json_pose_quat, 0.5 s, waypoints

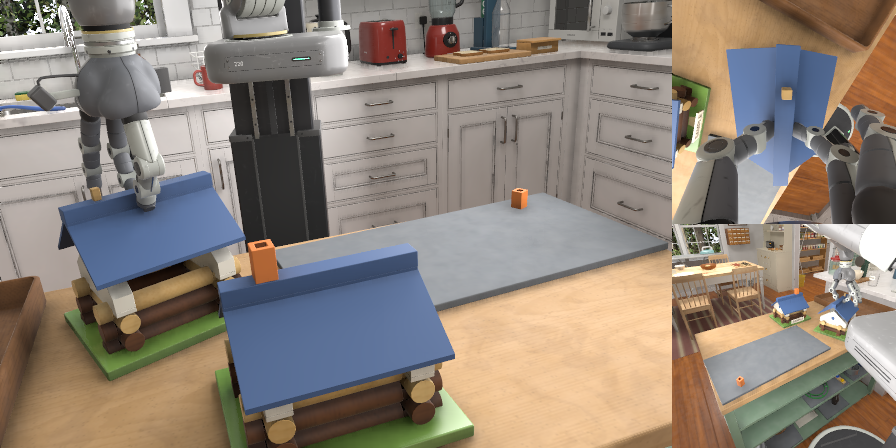R 616 -119 195, -4 -3 -100, -79 -61 5, 17, tips 0 -23 175, 30 96 176, 0 18 177, -30 95 176. Base. Camera 1346 147 410, -93 -1 -36, 2 100 -7
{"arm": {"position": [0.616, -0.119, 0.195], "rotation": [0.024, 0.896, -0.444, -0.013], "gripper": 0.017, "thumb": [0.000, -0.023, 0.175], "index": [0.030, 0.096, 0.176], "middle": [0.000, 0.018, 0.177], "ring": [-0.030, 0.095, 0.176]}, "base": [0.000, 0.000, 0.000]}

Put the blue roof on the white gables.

{"arm": {"position": [0.615, -0.119, 0.185], "gripper": 0.002, "thumb": [0.000, 0.003, 0.163], "middle": [0.000, -0.020, 0.157], "ring": [-0.030, 0.094, 0.176]}, "base": [0.000, 0.000, 0.001]}
